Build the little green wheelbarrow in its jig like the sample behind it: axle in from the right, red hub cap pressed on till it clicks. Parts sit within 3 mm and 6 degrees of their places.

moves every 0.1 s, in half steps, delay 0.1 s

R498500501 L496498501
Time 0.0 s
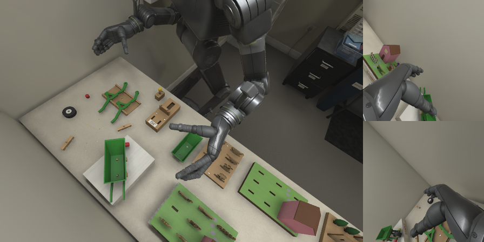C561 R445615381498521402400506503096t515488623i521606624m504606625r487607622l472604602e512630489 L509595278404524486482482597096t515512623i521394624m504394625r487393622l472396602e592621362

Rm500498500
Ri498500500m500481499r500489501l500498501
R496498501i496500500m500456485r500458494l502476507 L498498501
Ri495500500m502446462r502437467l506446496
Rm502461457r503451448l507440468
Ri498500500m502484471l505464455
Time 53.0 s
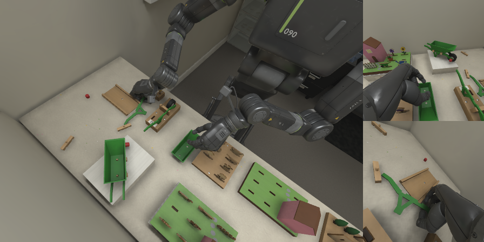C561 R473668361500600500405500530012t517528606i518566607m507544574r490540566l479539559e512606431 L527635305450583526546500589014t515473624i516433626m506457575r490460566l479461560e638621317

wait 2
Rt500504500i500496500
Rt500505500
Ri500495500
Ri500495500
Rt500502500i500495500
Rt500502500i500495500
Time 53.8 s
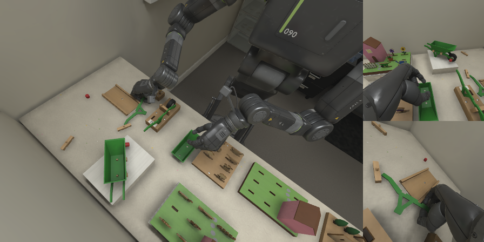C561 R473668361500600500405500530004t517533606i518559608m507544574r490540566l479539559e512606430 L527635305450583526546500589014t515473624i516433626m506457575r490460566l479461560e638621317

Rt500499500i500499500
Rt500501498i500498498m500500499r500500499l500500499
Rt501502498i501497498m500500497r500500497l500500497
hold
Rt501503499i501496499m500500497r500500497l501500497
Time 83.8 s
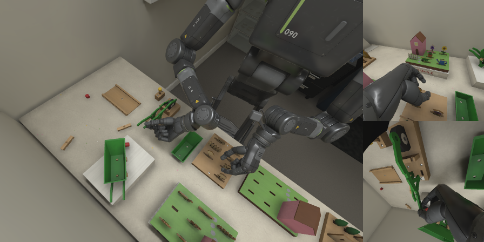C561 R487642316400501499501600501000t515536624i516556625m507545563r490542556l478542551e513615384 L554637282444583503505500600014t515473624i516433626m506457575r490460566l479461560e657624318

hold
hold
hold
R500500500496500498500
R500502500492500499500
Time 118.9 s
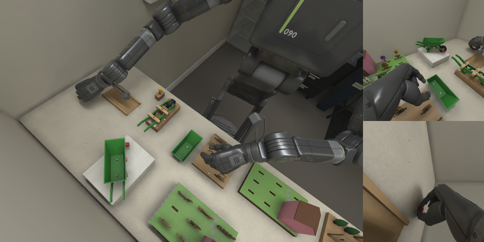C561 R412666361449576539439500421005t515531624i516557626m507544573r490540565l479539558e497599418 L540637293466583544579500561014t515473624i516433626m506457575r490460566l479461560e655608291

Rm500500497r500500497l501500497
Ri502489496m500500497r500500497
Rm500500497r500500497l500500498
Rm500500497r500500497l500500498
hold
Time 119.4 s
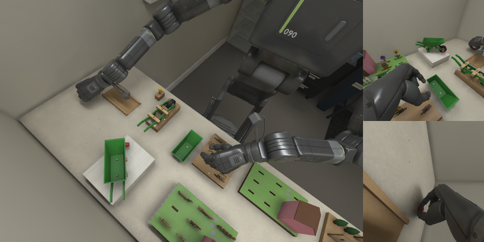C561 R412665361448576539439500421004t515532624i516557625m507544568r490540560l479540554e497599418 L540637293466583544579500561014t515473624i516433626m506457575r490460566l479461560e655608291

R503492500m500500497r500501497l500501498
R504484499
R512466499500498500500m500500497l500501498
R528448497500492500500r499501499
R548436494500486500500
R571434491500480500500t502512496m500501499r500501499l500501499
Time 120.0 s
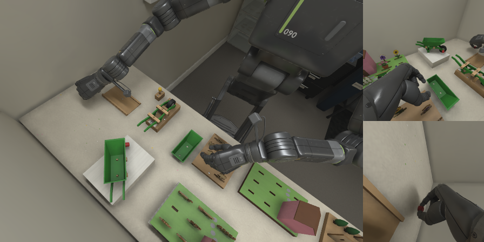C561 R415658360447576537442500418004t515532624i516557625m507544564r490541557l478541552e496594426 L540637293466583544579500561014t515473624i516433626m506457575r490460566l479461560e655608291

R588438491500476500500
R599446488500472500500
R608456486500470500500
R609464485499470498500e503452548
R612472486500468500500e506458541
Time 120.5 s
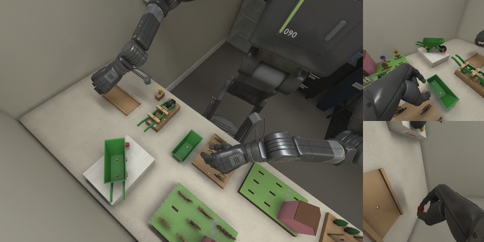C561 R438645357440576524462499407004t515532624i516557625m507545563r490542556l478542551e496582441 L540637293466583544579500561014t515473624i516433626m506457575r490460566l479461560e655608291

R614478484500466500500
R612482486500466500500
R609486485500466500500
R614492484500466500500
R614496484500466500500
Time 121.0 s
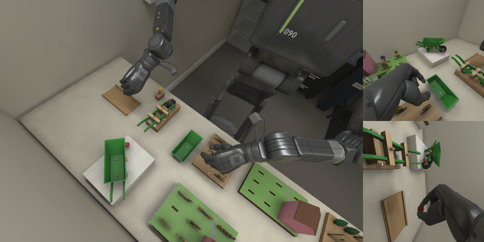C561 R466640353435576505491499400004t515532624i516557625m507545563r490542556l478542551e500577449 L540637293466583544579500561014t515473624i516433626m506457575r490460566l479461560e655608291

R615500486500464500500e512496513
R612504486500464500500
R611508484502466499500
R611512484500466497500
R610516482500466500500
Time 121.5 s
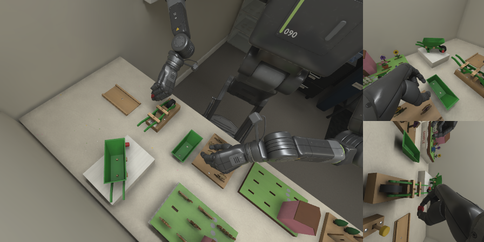C561 R494641349436576486520499402004t515532624i516557625m507545563r490542556l478542551e504579451 L540637293466583544579500561014t515473624i516433626m506457575r490460566l479461560e655608291

R609522485500466500500
R608528484500468500500
R605536483499470498500
R596546485499472498500
R586554488500474500500
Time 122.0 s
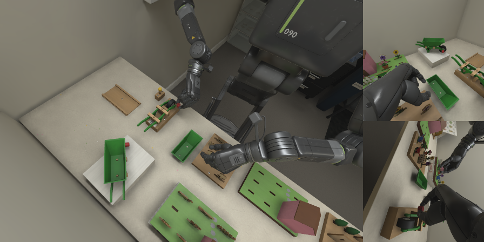C561 R521649345443576469547499411004t515532624i516557625m507545563r490542556l478542551e512590450 L540637293466583544579500561014t515473624i516433626m506457575r490460566l479461560e654608291

R567556489500478500500
R548554491502482499500
R529544495500488497500
R515530496500492497500
R504516499
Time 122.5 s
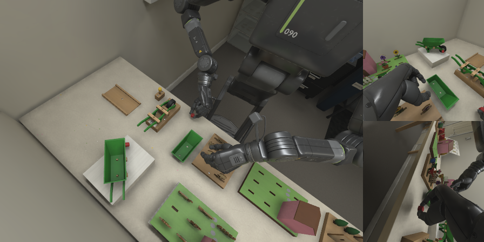C561 R535661343448576460560499420004t515532624i516557625m507545563r490542556l478542551e518597448 L540637293466583544579500561014t515473624i516433626m506457575r490460566l479461560e654608291

hold
R502500499
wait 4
R498500497
hold
hold
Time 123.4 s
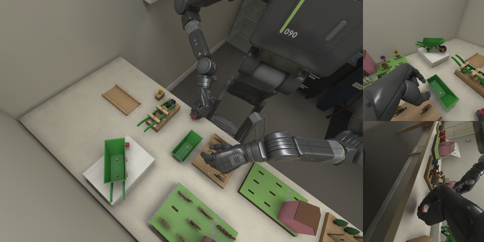C561 R535663342449576460561499420004t515532624i516557625m507545563r490542556l478542551e517597447 L540637293466583544579500561014t515473624i516433626m506457575r490460566l479461560e654608291

R502498499
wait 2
R503504500
R503508500
R503510500
R502510499
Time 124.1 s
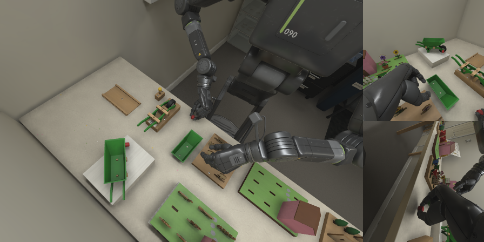C561 R535664343449576460560499420004t515532624i516557625m507545563r490542556l478542551e518598448 L540637293466583544579500561014t515473624i516433626m506457575r490460566l479461560e654608291

R502508499
hold
hold
hold
Rt501506499i500495499
Rt501500500i500499500
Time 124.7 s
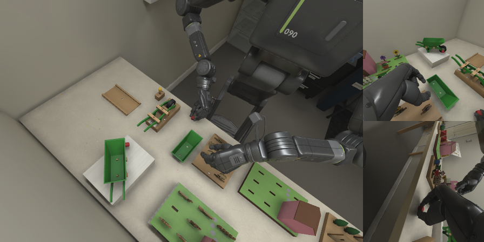C561 R535666343449576460560499420004t515532624i516557625m507545563r490542556l478542551e519599448 L540637293466583544579500561014t515473624i516433626m506457575r490460566l479461560e654608291

Rt500499500i500501500
Rt500498500
Rt500498500i500502500
Rt500498500i500503500
Rt500495500i500508500m500500502r500500503l500499503
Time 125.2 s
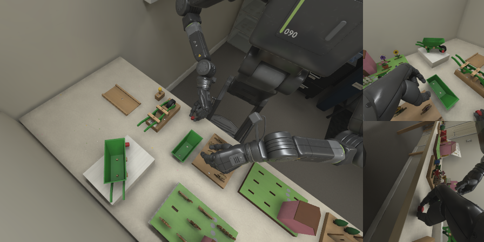C561 R535666343449576460560499420008t515529624i516559626m507545563r490542556l478542551e519598448 L540637293466583544579500561014t515473624i516433626m506457575r490460566l479461560e654608291

Rt500497500i499507500m500499507r500499504
Rt500499500m499500505r500497504l501498506
Rt500502500i499501500m499500502r500499505l500499503
R499492498t500496500i500505499m500500502r500500504l500500503
R500482500t500490500i500511499r500501503l500500502
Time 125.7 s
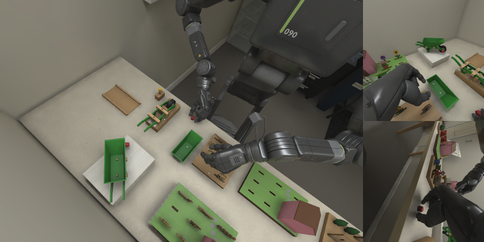C561 R535666343449576460560499420014t515526624i515567626m506544568r490540562l478540556e519598448 L540637293466583544579500561014t515473624i516433626m506457575r490460566l479461560e654608291

R498470501498504504500t500488500i500512500m500500502r500500502
R497458502498510507500t500492500m500500504r500500502
R491456504496520508500l501500501
R488456507494528512500e557508525
R483464510491532514500
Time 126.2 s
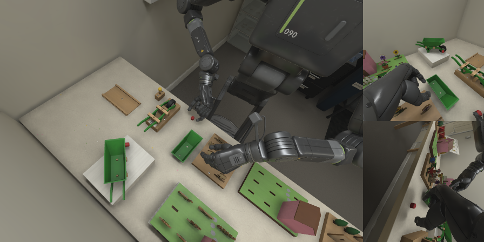C561 R533657344442573463553499415032t515514624i515579626m507544574r490540566l479540559e524598452 L540637293466583544579500561014t515473624i516433626m506457575r490460566l479461560e654608291

R480468513491536514500l500499501
R476474515491538514500
R474476515490538513500
R474480515488536511500
R471482515489538508500
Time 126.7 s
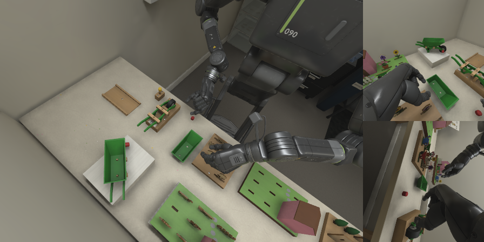C561 R527649348425563478524496403033t515514624i515579626m507544574r490540566l479539560e548601457 L541637293466583544579500561014t515473624i516433626m506457575r490460566l479461560e655608291

R468484517490538507500
R466484518491538504500e564512489
R464484519491540502500e554512485
R462484519490540500500
R457484520492540496500
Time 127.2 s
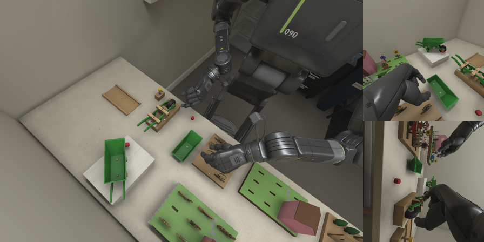C561 R518645354419559500491487401033t515514624i515579626m507544574r490540566l479539560e564603454 L541637293466583544579500561014t515473624i516433626m506457575r490460566l479461560e654608291

R454486522494538492500e519518478
R453484523496536488500e486520481
R448486524496536485500e477522480
R445488527500536480500e481524474
R442490529503534478500e481526469
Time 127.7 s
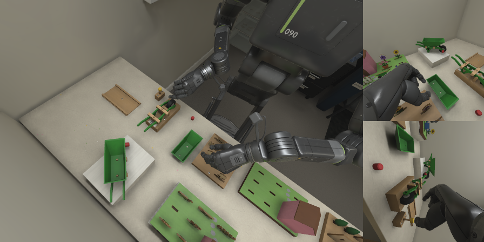C561 R506642361429567522459485410033t515514624i515579626m507544574r490540566l479539560e563608449 L541637293466583544579500561014t515473624i516433626m506457575r490460566l479461560e654608291

R446494528506528478500
R451500525507522480500e483526470
R462504519508516484500e491520474
R478506511506508491500e495512484
R491504504502504496500
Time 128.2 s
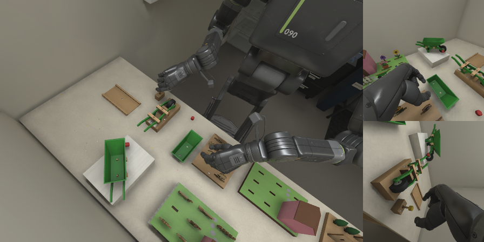C561 R495643368447576538440499420033t515514624i515579626m507544574r490540566l479539560e559613443 L540637293466583544579500561014t515473624i516433626m506457575r490460566l479461560e654608291

hold
hold
hold
R499508498t500501500i500499500
R499518498t500505500i500495500
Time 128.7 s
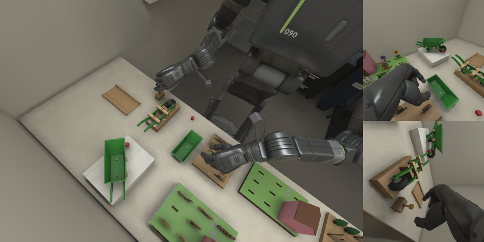C561 R495644369449576539439499421033t515514624i515579626m507544574r490540566l479539560e559614442 L540637293466583544579500561014t515473624i516433626m506457575r490460566l479461560e654608291

R500526500
R500528500t500505500i500495500
R500526500t500504500i500494500
R500522500t500504500i500494500
R500514500t500504500i500494500
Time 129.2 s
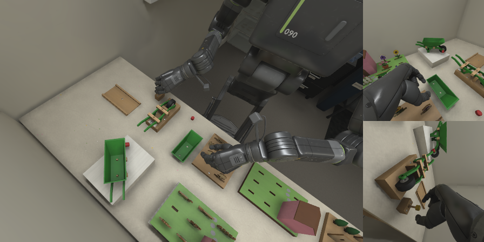C561 R494650369449576539439500421021t515521624i515570626m507544574r490540566l479539560e561613443 L540637293466583544579500561014t515473624i516433626m506457575r490460566l479461560e654608291

R499508498t500504500i500494500
Rt500504500i500494500
Rt499504500i500494500
Rt499505500i500494500
Rt500505500i501494500
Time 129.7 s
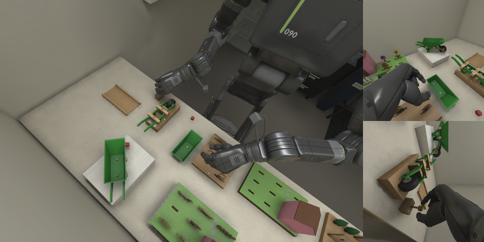C561 R494652369449576539439499421010t515527624i515561626m507544574r490540566l479539560e561613443 L540637293466583544579500561014t515473624i516433626m506457575r490460566l479461560e654608291

Rt500505500i501494500
Rt500505500i501494500
Rt500503499i500496498
R502494499t501507498i501492497m500500499r500500499l500501498
R502486499t501511496i502489495m500500497r500500497l501500497
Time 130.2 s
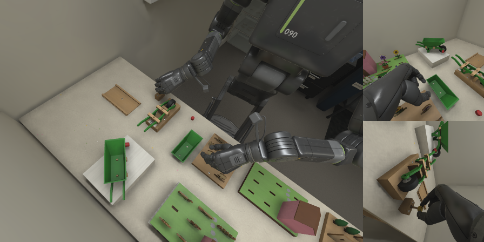C561 R494651369449576539439499421005t515530624i516557626m507544573r490540565l479539559e561613443 L540637293466583544579500561014t515473624i516433626m506457575r490460566l479461560e654608291

R500470500500500497500t501512496i502489496l501500497
R497454500499500496500t501512497i502488496m500500497r500500497l501500497
R492448499493500490500m500500497r500500497
R486454501488500484500m500500497l500500498
R481468502483500478500m500500497r499500497l500500498
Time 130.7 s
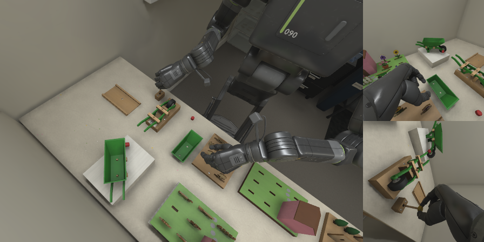C561 R493642369454581536439500421005t515531624i516557626m507544569r491540561l479539555e557613443 L541637293466583544579500561014t515473624i516433626m506457575r490460566l479461560e654608291

R478484501478500471500
R478498501476500468500m500500497r500501497l500501498
R481506502475500467500e463476528
R484510502476500468500m500500497r500501498l500501498e469474529
R487510502476500468500e477476525
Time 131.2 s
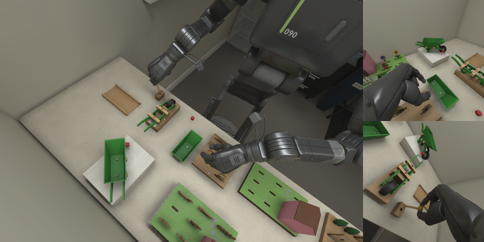C561 R489642369478596518439501421005t515531624i516557626m507544565r490541557l479540552e548608449 L540637293466583544579500561014t515473624i516433626m506457575r490460566l479461560e654608291

R488512501475500467500
R490512500475498467500m500501499r499501499l500501499
R490514500475498467500
R491514502475500467500
R491514502475500467500
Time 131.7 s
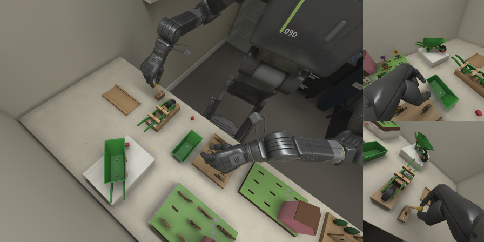C561 R487646369506600497440501420005t515531624i516557626m507545563r490542556l478542551e542603454 L540637293466583544579500561014t515473624i516433626m506457575r490460566l479461560e655608291

R493514500476500468500
R496516501476500468500
R496516501475500467500
R497516500473500468500
R496518498474500469500
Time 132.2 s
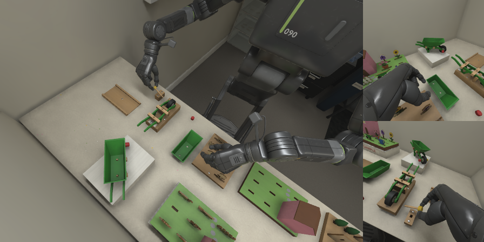C561 R486650369534591476441501420005t515531624i516557626m507545563r490542556l478542551e539602454 L540637293466583544579500561014t515473624i516433626m506457575r490460566l479461560e655608291

R498520497476500468500
R500520497475500467500
R502520496476500468500
R505520494478500471500t502512496r500501500
R507516492483500478500
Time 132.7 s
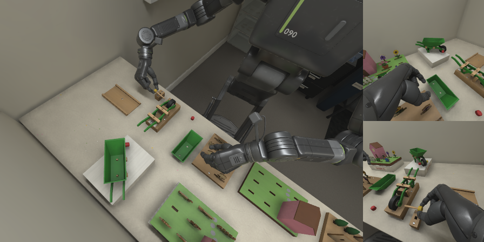C561 R487654368557571459441500420005t515531624i516557626m507545563r490542556l478542551e537607448 L540637293466583544579500561014t515473624i516433626m506457575r490460566l479461560e655608291

R508512494489500486500
R506508495494500492500
hold
hold
hold
